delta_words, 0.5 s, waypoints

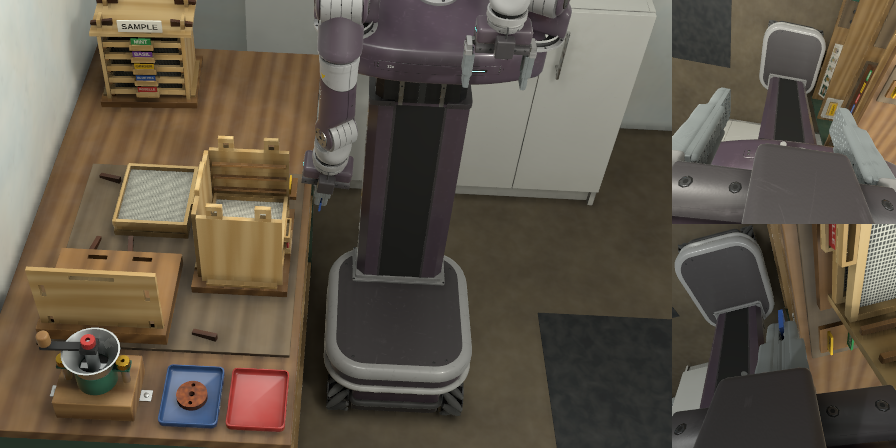R 17 1344 1358, -10 97 20, -99 -11 4, 3. L 327 1045 1373, 0 100 0, -100 0 3, 94. Base. Camera 1457, 3 72 69, 100 -3 0

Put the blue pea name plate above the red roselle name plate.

R left 38 up 16 near 68 tipaway 3 tipleft 11 close 3 L right 1 away 1 tipaway 0 B500500500
